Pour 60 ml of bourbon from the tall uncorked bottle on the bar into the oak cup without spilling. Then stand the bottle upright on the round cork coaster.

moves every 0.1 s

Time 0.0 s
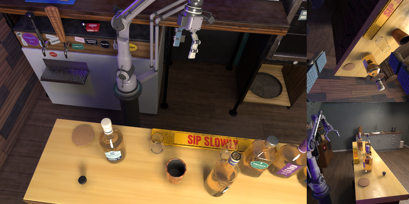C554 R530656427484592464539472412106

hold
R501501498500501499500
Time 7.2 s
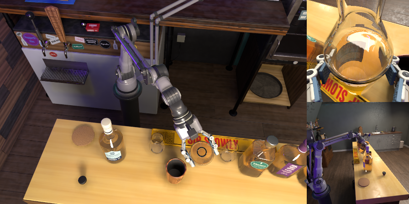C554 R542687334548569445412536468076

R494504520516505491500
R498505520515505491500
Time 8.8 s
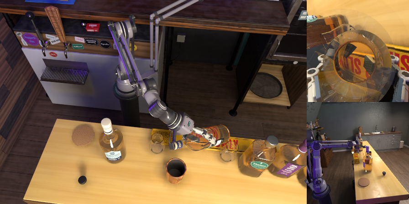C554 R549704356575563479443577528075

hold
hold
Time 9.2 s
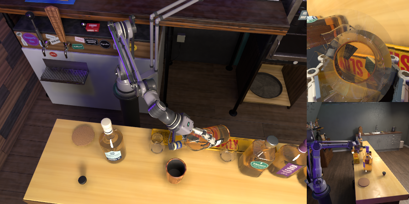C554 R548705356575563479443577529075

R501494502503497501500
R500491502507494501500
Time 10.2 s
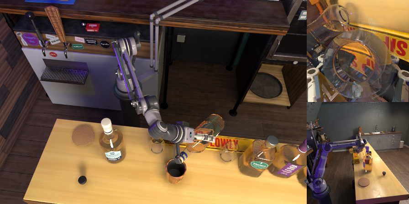C554 R548704358574565518434566535075

R500502501504499499500
R500500500
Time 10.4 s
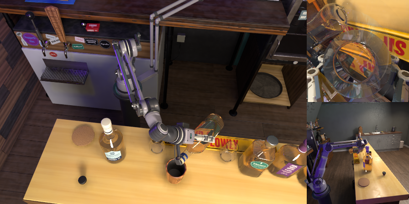C554 R548706359574564521433565536075

hold
R499497500
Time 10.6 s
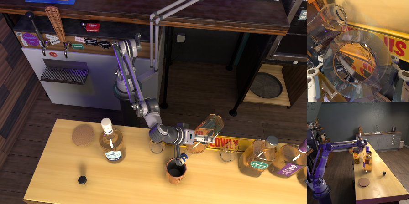C554 R548706358574564521433565537075

hold
R499497500502499498500
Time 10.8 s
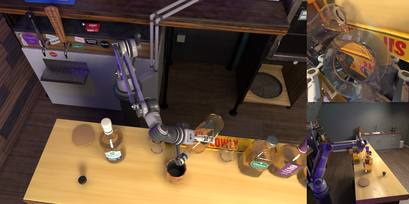C554 R548706358574564521433565537075

hold
R499497501503500498500
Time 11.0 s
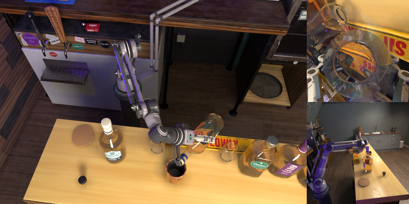C554 R548706358574563523433565537075

R498497503503501498500
R498497503503500497500
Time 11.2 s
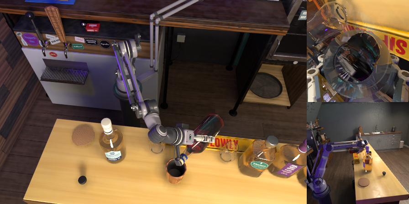C554 R548706359575562523434565538075

R499496501504500497500
R500495500505500496500
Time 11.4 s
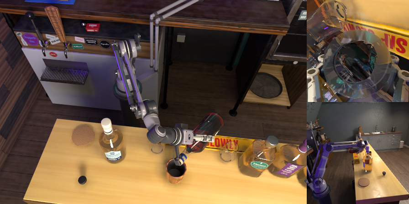C554 R548705359576560524435566539075

R500495501505500496500
R500494501505500496500
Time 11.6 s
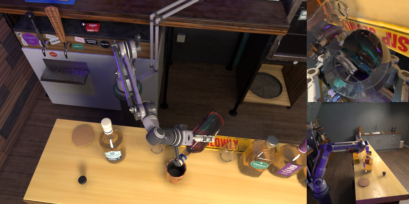C554 R548705360578557526437566541075

R500494501505500496500
R500494501505500496500
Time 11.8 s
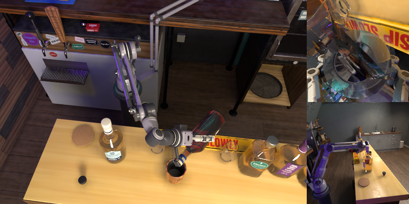C554 R548704360579555528439566543075

R500495500504500497500
hold
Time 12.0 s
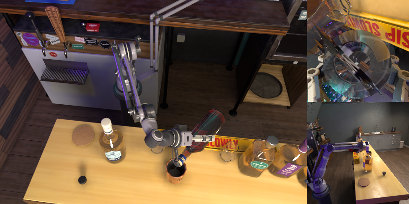C554 R548703360580552529440566545075

R499497500502500498500
hold
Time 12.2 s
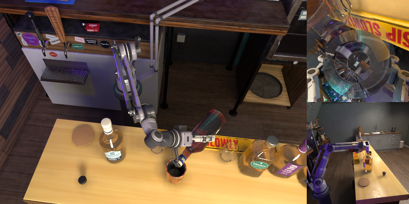C554 R548703360580552530441566545075

R499498500501500499500
hold
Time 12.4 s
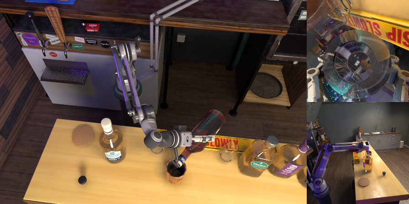C554 R548703360580551530441566546075

hold
hold
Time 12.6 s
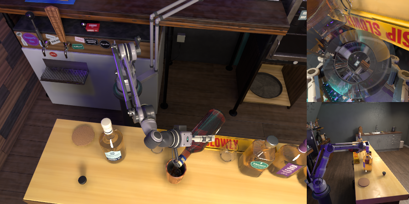C554 R548703360580551530441566545075

hold
hold
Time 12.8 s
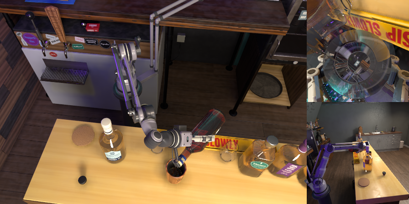C554 R548703360580551530441566545075

hold
hold
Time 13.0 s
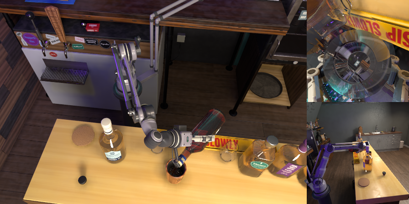C554 R548703360580551530441566545075

hold
hold
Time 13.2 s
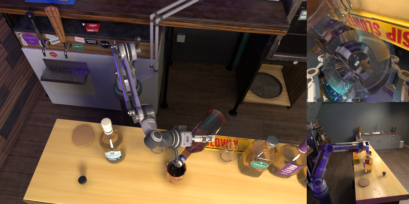C554 R548703360580551530441566545075

hold
hold
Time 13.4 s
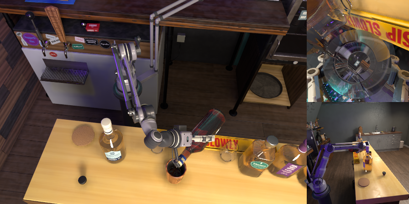C554 R548703360580551530441566545075

hold
hold
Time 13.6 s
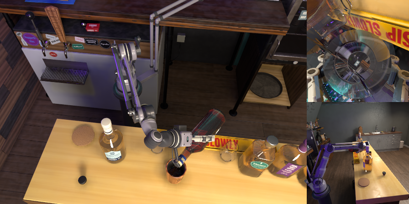C554 R548703360580551530441566545075

hold
hold
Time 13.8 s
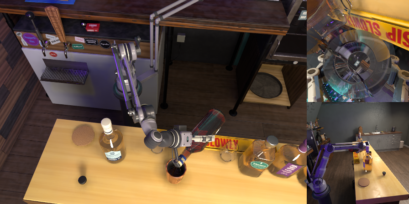C554 R548703360580551530441566545075

hold
hold
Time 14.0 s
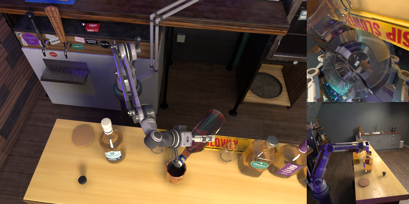C554 R548703360580551530441566545075

hold
hold
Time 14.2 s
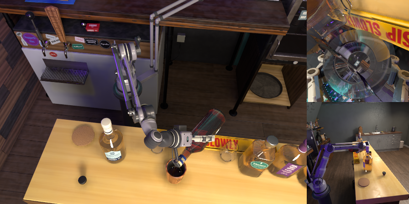C554 R548703360580551530441566545075

hold
hold
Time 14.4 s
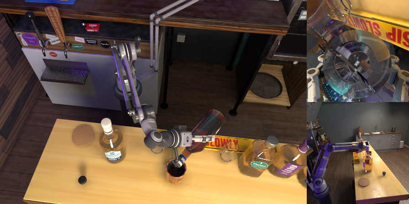C554 R548703360580551530441566545075

hold
hold
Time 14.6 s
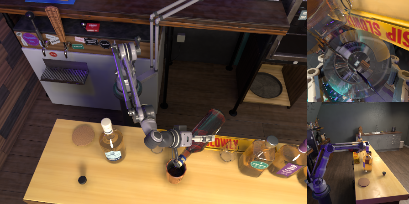C554 R548703360580551530441566545075

hold
hold
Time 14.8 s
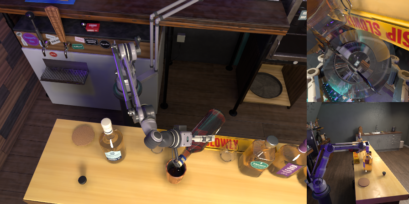C554 R548703360580551530441566545075

hold
R499496500498500501500
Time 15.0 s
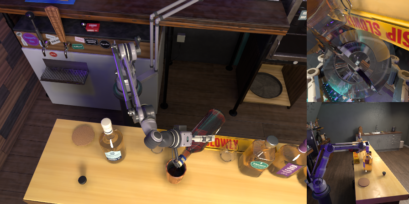C554 R548703360580551530441566545075

R498493500495500504500
R495490502492501507500
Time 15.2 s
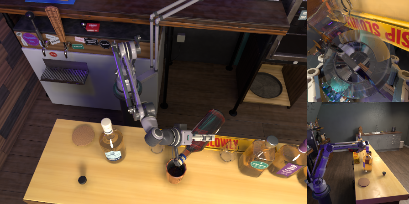C554 R548702360578556527438566542075

R490488504490501509500
R484487506489501510500
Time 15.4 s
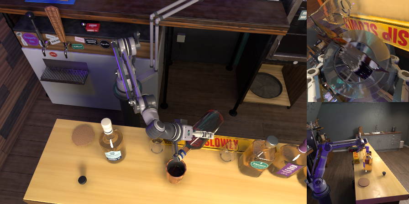C554 R546700361574564521433565537075

R478486508488502510500
R472485511488503510500
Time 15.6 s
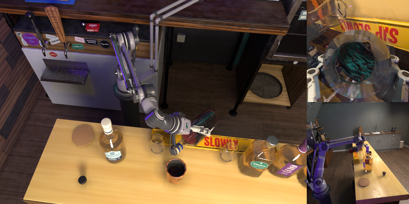C554 R541698362568572513428562531075

R467484514489503510500
R461484515489504511500
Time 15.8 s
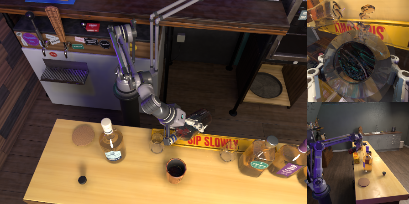C554 R534695365562579504424558527075

R456485516489504511500
R452486517490504510500
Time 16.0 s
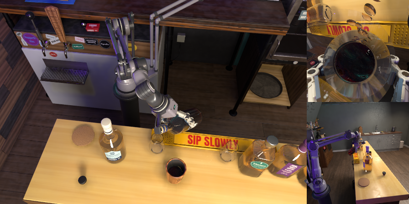C554 R525692369554584494419553524075

R451487517491504510500
R450488516491505510500
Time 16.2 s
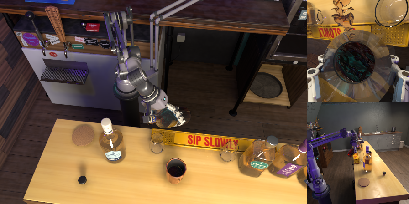C554 R514689373546588486416548523075

R450489514491505510500
R449490512492505509500
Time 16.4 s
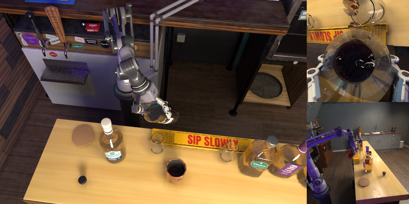C554 R503688376538589477413543523075

R449490511493505509500
R448491509493505510500
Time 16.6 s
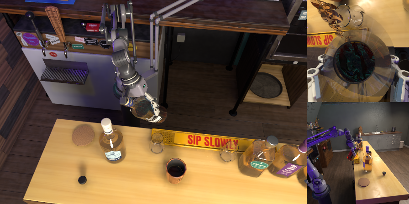C554 R492686379531590470411538524075

R447492507493505510500
R447493504493505510500
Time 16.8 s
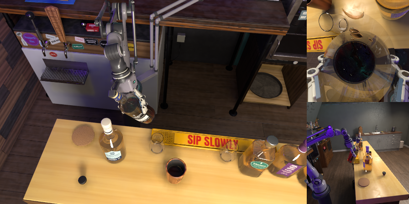C554 R480685380522591464409532525075

R446494501493506510500
R446496499494506510500
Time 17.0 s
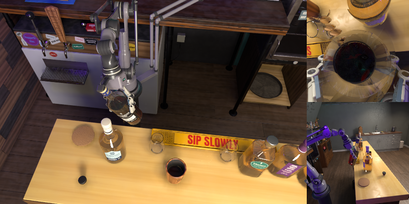C554 R468684381513590458407527527075

R446498497494505510500
R447499494494505511500
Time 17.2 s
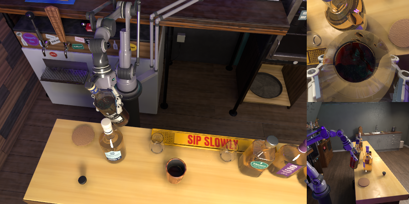C554 R456684380505588453407521529075

R447500491494506511500
R449503488495505510500
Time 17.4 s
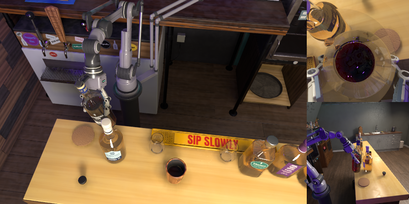C554 R445685379495586449406514533075

R452506486495505510500
R461509487496504508500
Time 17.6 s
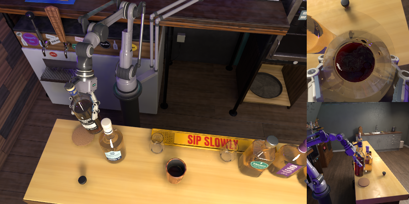C554 R434687376487583446407508535075

R470511489497503506500
R482511493498502504500
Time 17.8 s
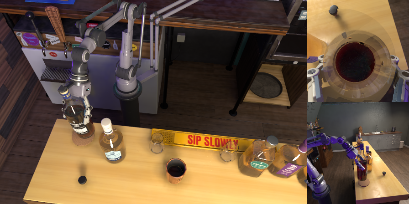C554 R427690374482581444407505537075

R492508496
R498503499
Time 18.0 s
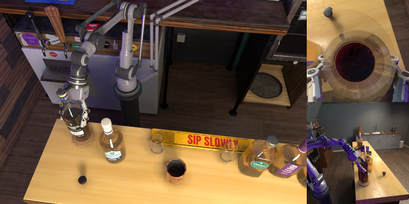C554 R425692373480580444408504538075

hold
R500498500
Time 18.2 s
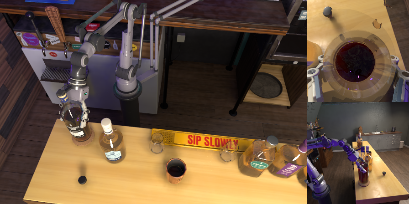C554 R425693373480580444408504538075

hold
R500498500500500501500
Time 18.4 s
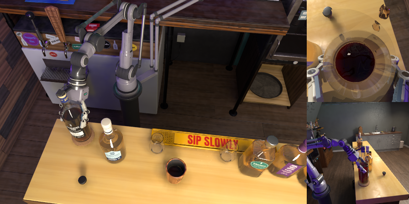C554 R425693373480580444408504538075

hold
R501497501499500500500
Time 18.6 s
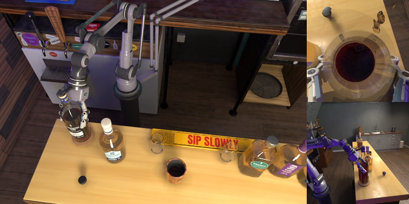C554 R425693372479580444408503538075

hold
hold
